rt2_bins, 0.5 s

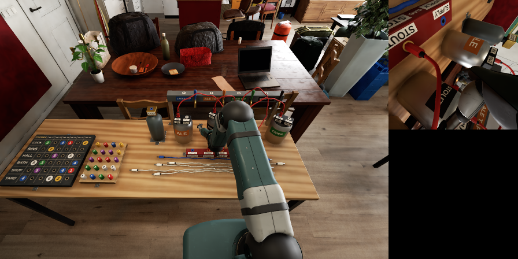R 724 51 133, 75 -51 -42, 49 86 -15, 96, tips 16 -26 115, 21 120 116, 4 120 117. Base. Camera 18 172 949, 65 -1 -76, -1 -100 0

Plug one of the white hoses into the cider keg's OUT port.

0 82 134 179 166 153 111 0 128 128 128 128 128 128 128 127 129 128 128 128
